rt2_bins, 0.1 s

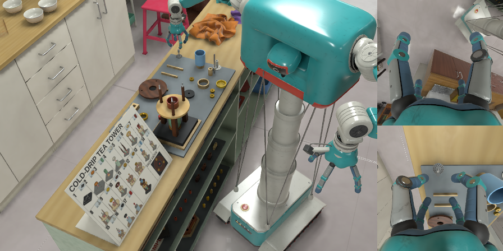R 12 -703 911, 1 0 -100, 41 91 1, 61, tips 0 -37 123, 37 0 123, 0 37 123, -37 0 123. L 404 399 1213, 0 0 -100, 0 -100 0, 126, tips 0 73 123, 73 0 123, 0 -73 123, -73 0 123. Base. Camera 1105 620 2118, -44 -52 -73, -73 69 -5

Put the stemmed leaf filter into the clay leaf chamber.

0 126 127 120 128 128 128 132 128 128 128 128 128 128 128 128 128 128 128 128 128 128 128 128 128 128 0 128 128 128 128 128 128 128 128 128 128 128 128 128 128 128
